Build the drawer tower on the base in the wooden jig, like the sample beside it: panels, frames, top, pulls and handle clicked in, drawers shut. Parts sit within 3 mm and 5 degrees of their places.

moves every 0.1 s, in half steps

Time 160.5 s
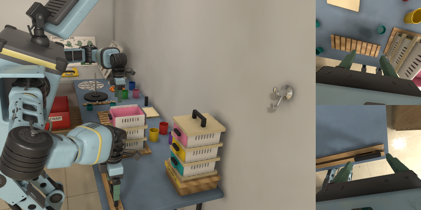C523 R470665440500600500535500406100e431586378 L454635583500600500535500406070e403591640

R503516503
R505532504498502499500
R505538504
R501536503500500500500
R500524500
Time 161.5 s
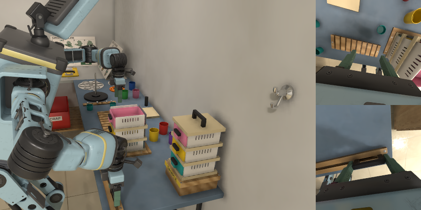C523 R471674440500600500534500406086e435587380 L454635583500600500535500406070e403591640

R500500500500500500490
R500500500500500500490
R500500500500500500490
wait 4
R500484500 L495500513
R500462500 L488500530
R499434502 L480500552
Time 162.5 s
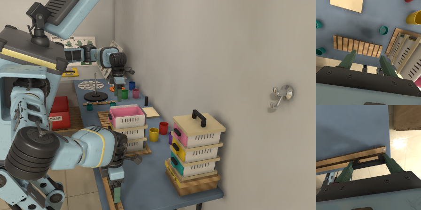C523 R471668440500600500534500406085e434587379 L452635587500600500535500406070e400591641

R499410502 L473500565500498500500
R500398500 L476500557
R499396502 L485500539
R505396510 L493500517
R508398523 L499500504
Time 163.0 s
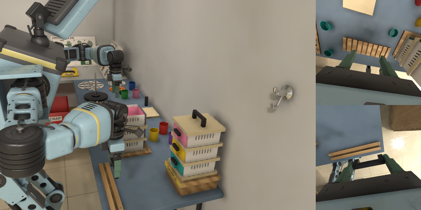C523 R471640442501600500534500406085e429584377 L448635598500600500536500407070e390591648

R515410544
R522424566
R528446584e593476553
R531468596e596470567
R532482600
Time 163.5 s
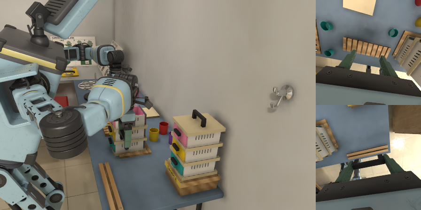C523 R478624463500600500534500406085e450579389 L448635598500600500536500407070e390590647

R531490602
R531492602
R533494603
R534494601e559482591
R532492600
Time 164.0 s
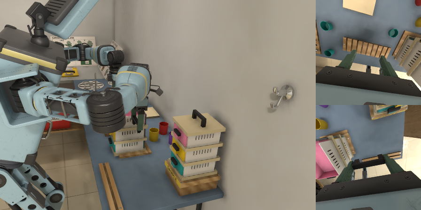C523 R487623488500600500534500406085e470574413 L448635598500600500536500407070e390591647

R531490602
R531490602
R532494600
R532496600e521490600
R532506600e515494600
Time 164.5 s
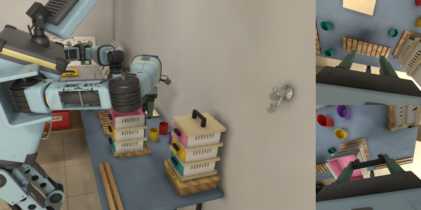C523 R496620518500600500534500406085e480571441 L448635598500600500536500407070e390591647

R531520598e509506598
R526548581e506524584
R522568564e503534565
R515590538e502546539
R510592519e501546520
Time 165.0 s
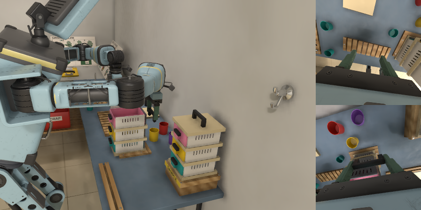C523 R502637536500600500534500406085e481578462 L448635598500600500536500407070e390591647

R504576506502500501500e502538507
R500548500
R501524498
hold
hold
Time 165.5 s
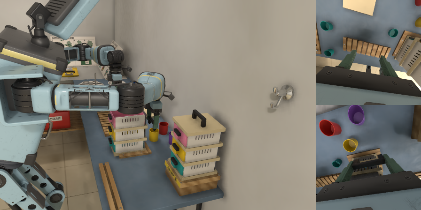C523 R502646536499600501534501406085e482584463 L448635598500600500536500407070e390591648

hold
hold
hold
L499500502
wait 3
B500501500
B501504500
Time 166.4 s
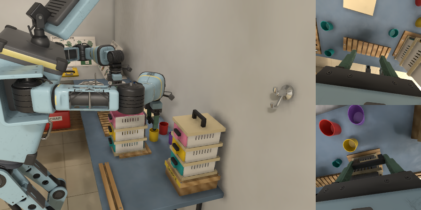C523 R502646536499600501534501406085e482584463 L448635598500600500536500407070e390591648

B502508500
B503512500
B504517500
B504521499
B505524499
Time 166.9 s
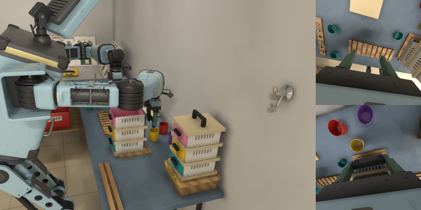C523 R501646545499600501534501406085e480584470 L447635607500600500535500406070e389591655

B506527499
B506530500
B507533500
B507535499
B508536499
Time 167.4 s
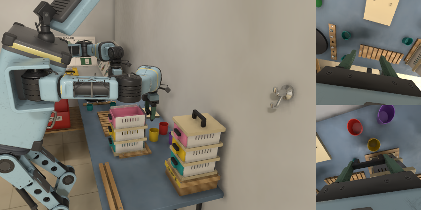C523 R498646562499600501534501406085e478584487 L444635624500600500535500406070e387591672

B508537499
R500500500 B508537499
B508537499
B508537500
B507537500
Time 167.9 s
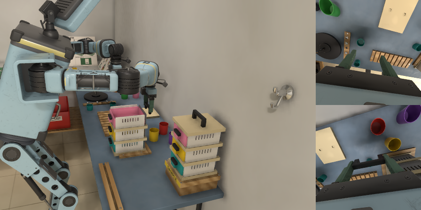C523 R495646583499600501534501406085e475584507 L441635645500600500535500406070e384591693

B507535499
B507533499
B507530499
B506527499
B505524500
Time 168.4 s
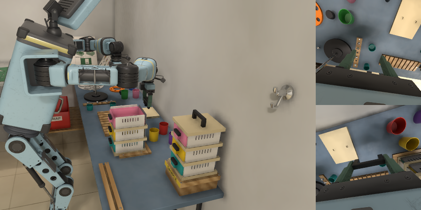C523 R493646600499600500533501406085e472584524 L439635662500600500535500406070e382591710

B504521500
B504518500
B503514499
B502509500
L501500498 B501504500
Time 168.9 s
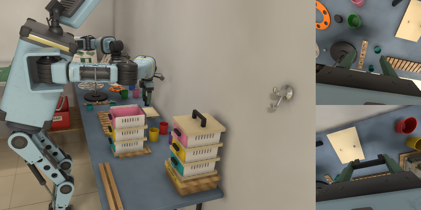C523 R492646608499600500533501406085e470584533 L438635670500600500535500406070e380591719

hold
hold
hold
hold
hold
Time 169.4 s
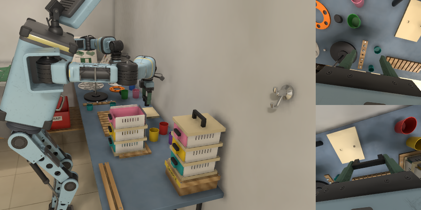C523 R492646607499600501533501406085e470584533 L438635669500600500535500406070e380591719

R501510515
R500524532
R499544558
R500558577
R498566587
